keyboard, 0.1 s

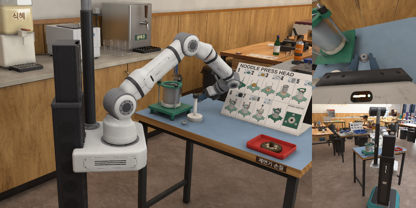R 252 586 1849, -68 61 41, 61 16 77, 29. Base. Camera 656, 1 32 95, 100 -3 0

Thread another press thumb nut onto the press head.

> a2 r3 w8 k6 e7 j4 x29
